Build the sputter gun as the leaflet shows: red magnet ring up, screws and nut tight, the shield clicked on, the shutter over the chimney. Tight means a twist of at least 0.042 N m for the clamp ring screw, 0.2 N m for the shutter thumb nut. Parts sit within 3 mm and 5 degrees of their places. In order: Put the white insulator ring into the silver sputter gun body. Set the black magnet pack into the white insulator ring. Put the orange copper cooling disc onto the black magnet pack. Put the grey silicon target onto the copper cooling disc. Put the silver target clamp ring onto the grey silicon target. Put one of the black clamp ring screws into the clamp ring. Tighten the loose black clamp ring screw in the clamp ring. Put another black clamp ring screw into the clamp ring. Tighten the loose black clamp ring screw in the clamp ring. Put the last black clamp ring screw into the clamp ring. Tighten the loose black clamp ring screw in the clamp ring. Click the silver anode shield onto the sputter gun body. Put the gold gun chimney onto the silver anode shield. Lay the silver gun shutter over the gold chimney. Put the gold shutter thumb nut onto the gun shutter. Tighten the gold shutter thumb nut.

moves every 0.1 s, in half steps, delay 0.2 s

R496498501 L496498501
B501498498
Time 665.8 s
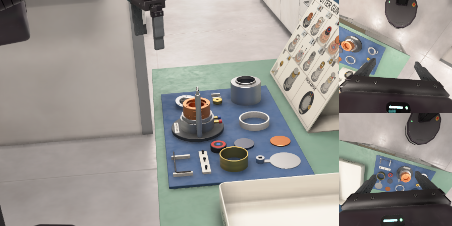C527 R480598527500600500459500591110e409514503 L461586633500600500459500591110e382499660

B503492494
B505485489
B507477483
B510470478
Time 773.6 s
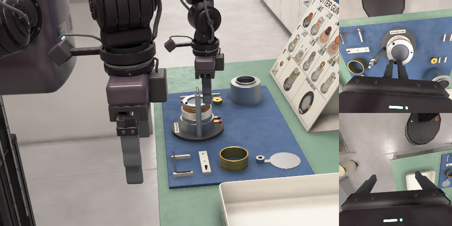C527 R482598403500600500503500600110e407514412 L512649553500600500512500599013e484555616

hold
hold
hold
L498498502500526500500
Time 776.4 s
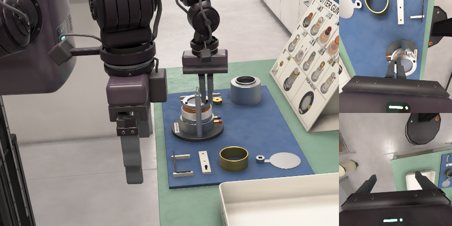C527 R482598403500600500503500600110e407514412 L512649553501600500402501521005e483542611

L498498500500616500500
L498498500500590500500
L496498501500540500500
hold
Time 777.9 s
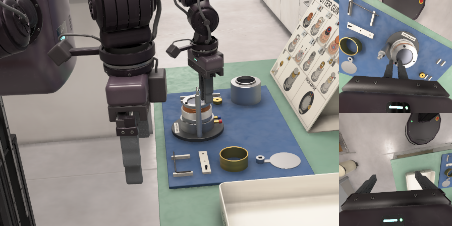C527 R482598402500600500503500600110e407515412 L512649553501600500461500592012e483537608

L498498502500386500500e506520507
L498498500500386500500
L498500500500386500500
L498500502500386500500
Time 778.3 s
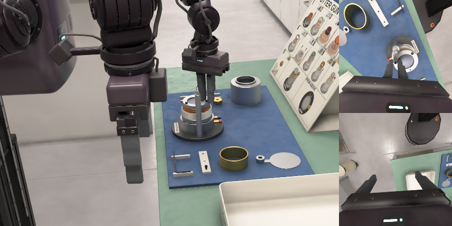C527 R482598403500600500503500600110e407514412 L512649553500600500411500545012e483541611

L499498504500384500500
L498498502500386500500e502518508
L497500503500386500500
L498500500500386498500
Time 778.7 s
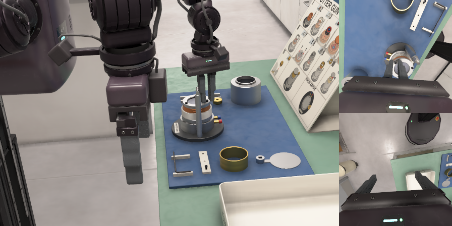C527 R482598403500600500503500600110e407514412 L512649553500600500409500459012e484547614

L498500500500386498500e503518503
L498498502500386500500
L498498502500386500500
L497500503500384500500e500502502
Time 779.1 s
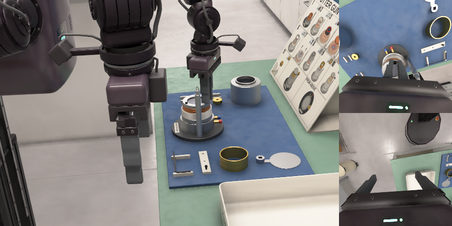C527 R482598403500600500503500600110e407514412 L512649553500600500474500403012e484551615

L497500503498384500500e500494498
L498498500500386500500
L498498500500386500500e502498498
L498500502500386500500
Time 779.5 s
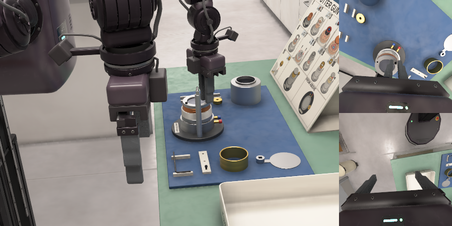C527 R482598403500600500503500600110e407514412 L512649553500600500550500413012e484552616

L498498502500386500500e502502498
L497500503500386500500e501492496
L498498500500384500500
L498500500500386500500e502502500
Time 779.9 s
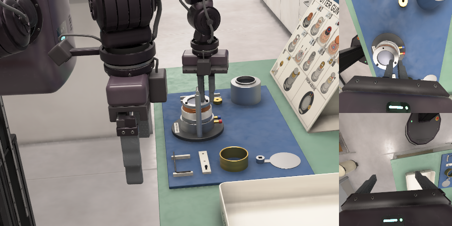C527 R482598403500600500503500600110e407515412 L512649553500600500600500494012e484553616

L498500502498386500500e501496496
L498500502500386500500
L497500503500386500500e502518502
L498500502500412500500
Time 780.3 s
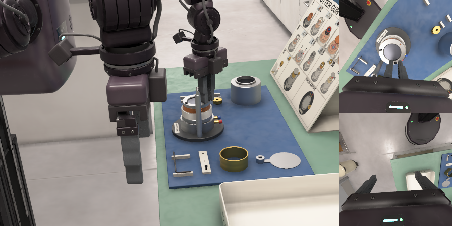C527 R482598403500600500503500600110e407514412 L512649553500600500567500574012e484552616

L498498502500458500500
hold
hold
hold
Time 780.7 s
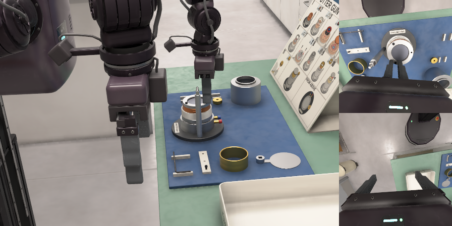C527 R482598403500600500503500600110e407514412 L512649553500600500511500599012e484555616

L498500502500500500488
hold
hold
hold
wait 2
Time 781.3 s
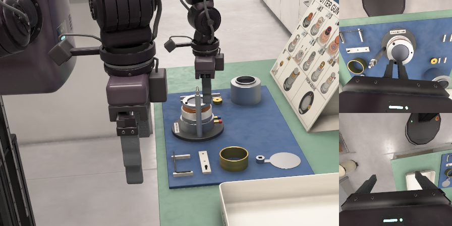C527 R482598403500600500503500600110e407514412 L512649553500600500511500599012e484555616

hold
hold
L498498502498528498500
L498498502498574498500e499486496
L498498502500604500500
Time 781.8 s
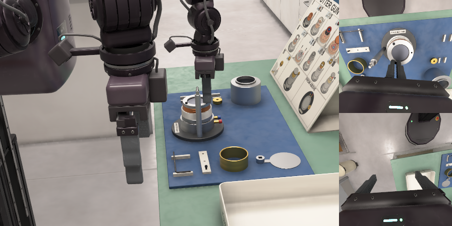C527 R482598403500600500503500600110e407514412 L512649553500600500514500599005e484555616

L498498502502614500500
L498498502502614500500e502478489
L498498502500614498500
L498498502500614498500e500478490
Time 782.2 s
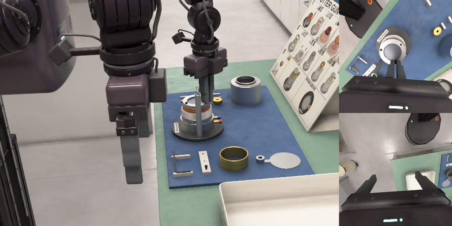C527 R482598403500600500503500600110e407514412 L512649553500600500580500559005e484552616

L498498502500614500500
L498498502500616500500
L498498502500616498500e499476486
L498498502500614498500
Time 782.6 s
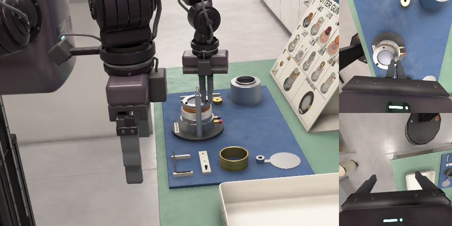C527 R482598403500600500503500600110e407514412 L512649553500600500597500475005e484547614

L498498502500614498500
L498498502500614498500
L500498502500614498500e501492494
L500498502500616498500e502502498
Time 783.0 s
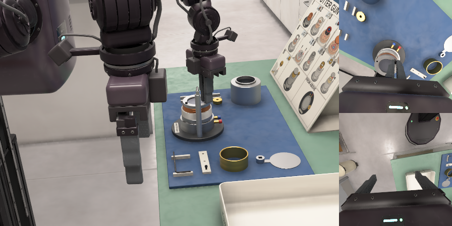C527 R482598403500600500503500600110e407514412 L512649553500600500542500409005e483543612

L500498502500616498500e502504500
L500498502500614498500
L500498502500614498500e502502498
L500498502500614498500
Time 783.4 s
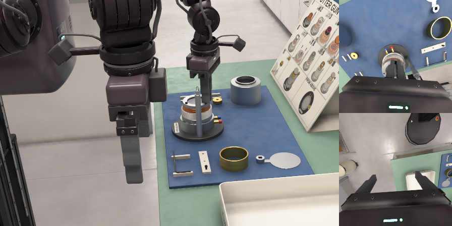C527 R482598403500600500503500600110e407514412 L512649553500600500456500410005e483542611

L500498500500614500500e502506500
L500498500500616500500
L500498500500616498500e502502500
L498498500500614498500
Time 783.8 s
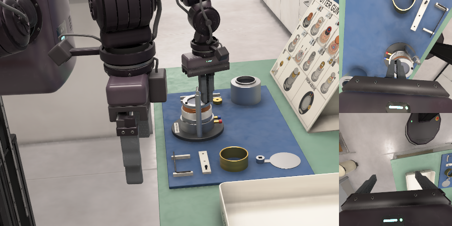C527 R482598403500600500503500600110e407514412 L512649553500600500406500467005e483542611

L498498500500614500500e502504500
L498498500500616500500
L498498500498614500500
L498498500500588500500
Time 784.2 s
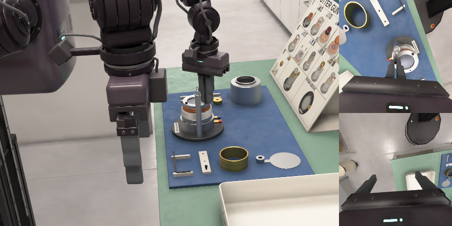C527 R482598403500600500503500600110e407514412 L512649553500600500415500552005e483541611

L498498500500542500500
hold
hold
L498498500500500498510
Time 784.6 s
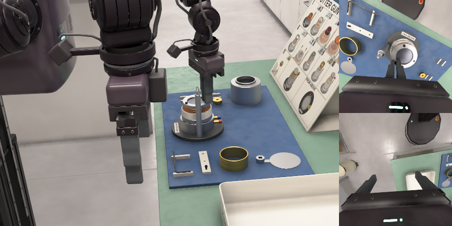C527 R482598403500600500503500600110e407514412 L512649553500600500462500592005e483539609

L498498500500500498507
hold
hold
L497498503500492500500
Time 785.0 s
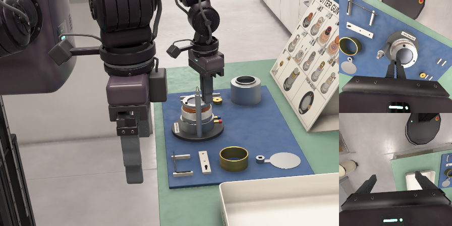C527 R482598403500600500503500600110e407514412 L512649553501600500462500593009e483539609

L497498505500454500500
L497498505498414500500
L499500504498396500500
L498500502500392500500
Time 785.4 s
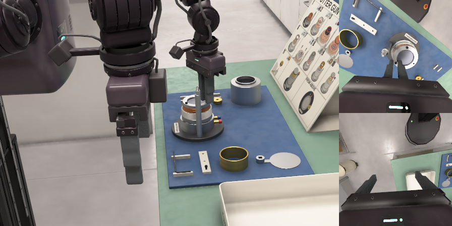C527 R482598402500600500503500600110e407514412 L512649553500600500440500580012e483540610

L498500500500392500500
L498498500500394500500
L498498502500394500500e502516508
L498500502500392500500
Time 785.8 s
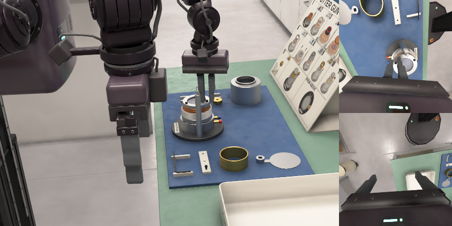C527 R482598403500600500503500600110e407514412 L512649553500600500401500510012e483546613

L498500502498394500500
L497500503498394500500
L497498503500392500500e502514502
L498498500500394500500
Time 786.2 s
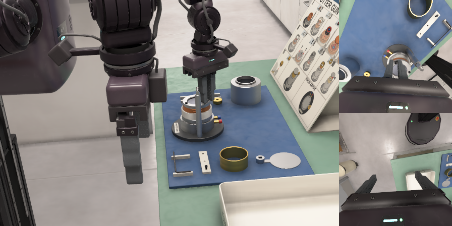C527 R482598403500600500503500600110e407514412 L512649553500600499425500434012e484550615

L498500500500394500500e503504495
L497500503500392500500e501494496
L498498502500392500500
L498498502500392500500e502506500
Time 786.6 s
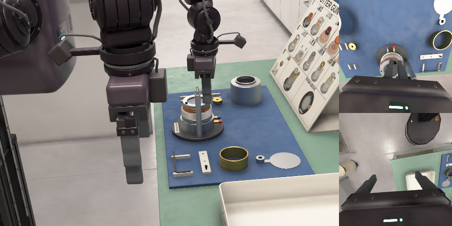C527 R482598403500600500503500600110e407514412 L512649553500600500499500400012e484553616

L498500502500394500500e502496498
L498500500500394500500
L496498501498394500500e501498496
L498498502498392500500e501492494
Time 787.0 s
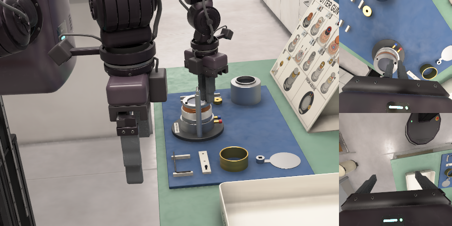C527 R482598403500600500503500600110e407514412 L512649553501600500573500431012e484552616

L498498502500392500500
L497500503500394500500e503504495
L498500502500394500500e502496498
L498498500498392500500
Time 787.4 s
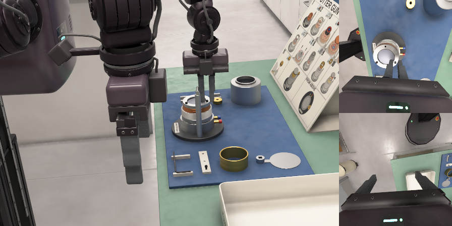C527 R482598403500600500503500600110e407514412 L512649553500600500600500508012e484553616

L496500501498392500500e502502498
L498500502500392500500e503492493
L498498502500394500500
L497500503498402500500e500514502
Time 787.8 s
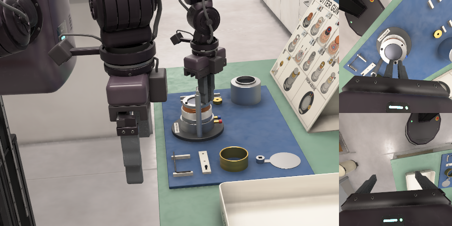C527 R482598403500600500503500600110e407514412 L512649553501600500561500579012e484553616

L498500502498438500500
hold
hold
hold
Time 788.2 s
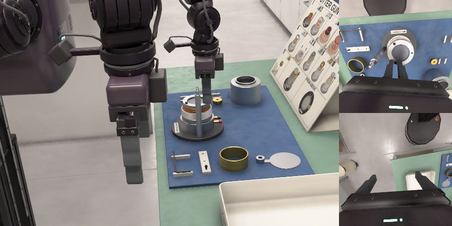C527 R482598403500600500503500600110e407515412 L512649553500600499508501600012e484554617

L497500503500500500488
hold
hold
hold
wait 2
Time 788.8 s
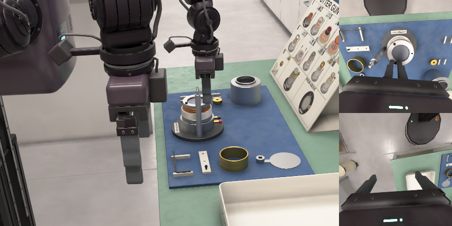C527 R482598403500600500503500600110e407515412 L512649553500600500508500600011e484554617

L498498502500526500500
L498498502500570500500
L498498502500596500500e502484491
L498498502500604498500
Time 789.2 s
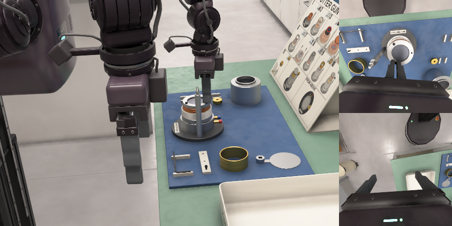C527 R482598403500600500503500600110e407515412 L512649553500600499516501599005e484554617

L498498502502608498500e502480489
L498498502502608500500
L498498502500608500500e501478487
L498498502500606498500
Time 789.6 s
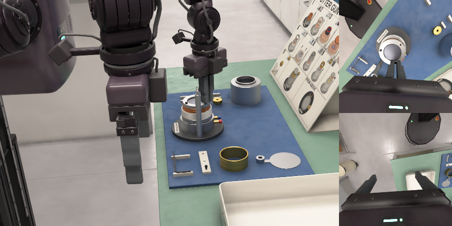C527 R482598403500600500503500600110e407514412 L512649553500600499581500558005e484550615

L498498502500606498500
L498498502500606500500e501478485
L498498502500608500500
L498498502500608498500
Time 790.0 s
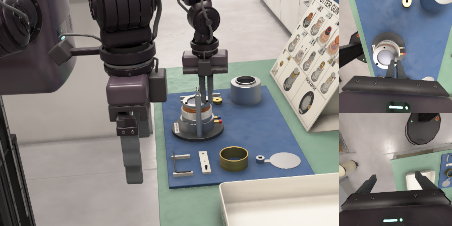C527 R482598403500600500503500600110e407514412 L512649553500600499598500480005e483546614

L498498502500608498500
L498498502500608498500e501494494
L498498502500606498500
L498498502500606500500e502504500
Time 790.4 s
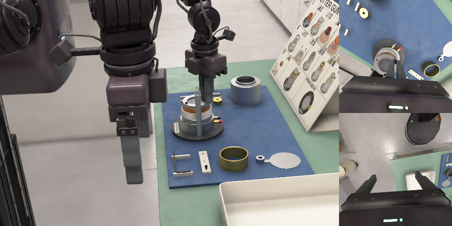C527 R482598403500600500503500600110e407514412 L512649553500600500550500414005e483542611

L498498502502606500500
L498498502500608498500e502502498
L498498502500608498500
L498498502500606500500e502500498
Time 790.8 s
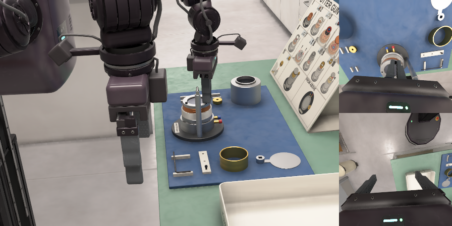C527 R482598403500600500503500600110e407514412 L512649553500600500471500404005e483541611

L498498502500606500500e502506500
L498498502500606500500
L498498502500608500500e502504500
L498498502500608500500
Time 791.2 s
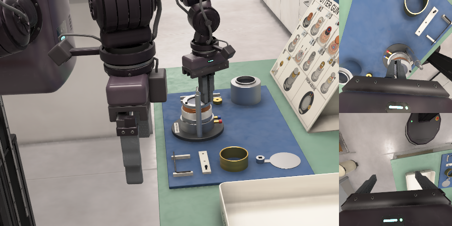C527 R482598403500600500503500600110e407514412 L512649553500600500410500457005e483542611

L498498502500606500500e502502500
L498498502500606500500
L498498502500608500500
L498498502500608500500
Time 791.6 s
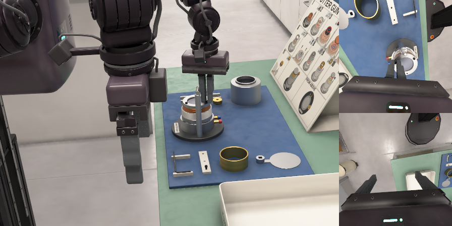C527 R482598403500600500503500600110e407514412 L512649553500600500407500538005e483542611

L498498502500582500500
L498498502500538500500
hold
hold
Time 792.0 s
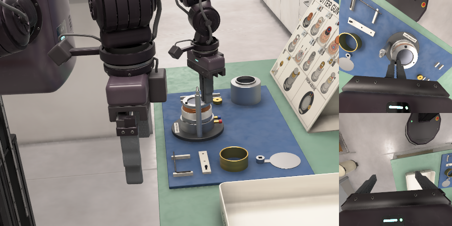C527 R482598402500600500503500600110e407514412 L512649553500600500458500591005e483538609

L498498502500500498510
L498498502500500498507
hold
hold
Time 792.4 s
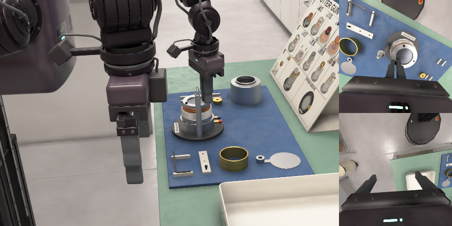C527 R482598403500600500503500600110e407514412 L512649553500600500462500593005e483538609

hold
hold
L496498501500492500500
L496498501500450500500
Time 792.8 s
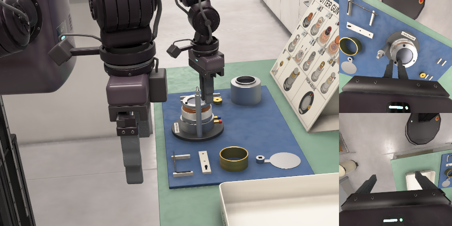C527 R482598403500600500503500600110e407514412 L512649553500600500462500593012e483538609

L498498502500406500500
L498498502500390500500
L498500502500386500500
L498500502498384500500
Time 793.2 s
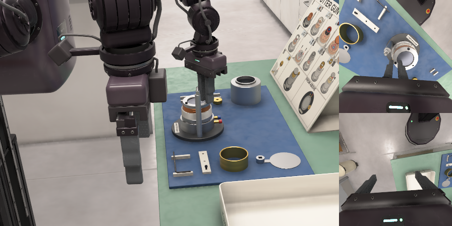C527 R482598402500600500503500600110e407514412 L512649553500600500431500572012e483540610

L498500502500384500500e502522510
L498498502500384500500
L498498500500384500500
L497500503500386500500
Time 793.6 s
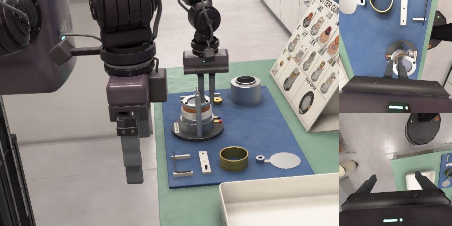C527 R482598403500600500503500600110e407514412 L512649553500600500400500492012e484546613

L497500503500386500500e502514502
L498498502500386500500
L498498502500384500500
L498500500500384500500e502506500
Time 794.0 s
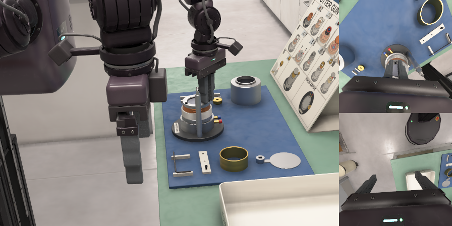C527 R482598403500600500503500600110e407514412 L512649553500600500444500417012e484551615

L498500500500386500500e503496493
L498498500502386500500
L497500503500384500500e502500498
L497500503500384500500
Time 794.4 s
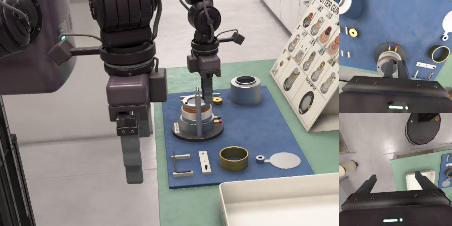C527 R482598403500600500503500600110e407514412 L512649553500600499529500404012e484552616

L498498502500386500500e502502498
L498500502500386500500e501494496
L498498500500386500500
L496498501500384500500e503504495
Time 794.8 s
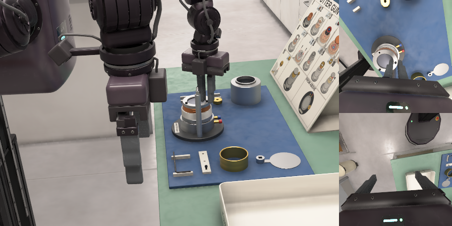C527 R482598403500600500503500600110e407514412 L512649553500600500593500463012e484553616

L498500502500384500500e503494493
L498498502500386500500
L497500503500386500500e502502498
L498500502500384500500e502496498
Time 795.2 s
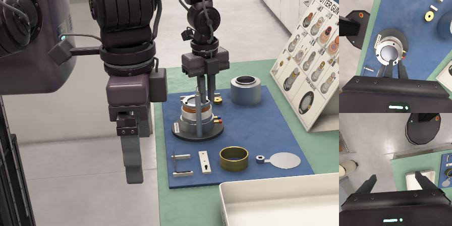C527 R482598403500600500503500600110e407514412 L512649553500600500587500549012e484552616

L498498502500392500500
L498500502500434500500
hold
hold
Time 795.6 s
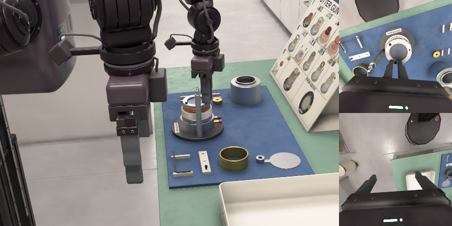C527 R482598403500600500503500600110e407514412 L512649553500600500520500598012e484554616

hold
L496498501498500500488
hold
L498500502
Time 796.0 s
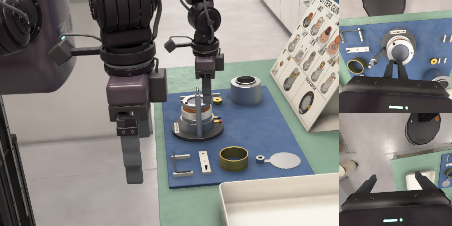C527 R482598403500600500503500600110e407514412 L512649553500600500510500599012e484554616

hold
hold
hold
L498500502500526498500e501488494
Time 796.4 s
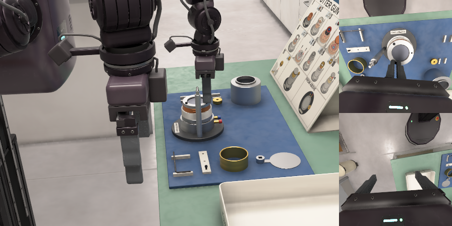C527 R482598403500600500503500600110e407514412 L512649553500600500510500600005e484554616

L498500502500574498500
L498500502500606500500
L498500502500614500500e502480489
L498500502500614500500
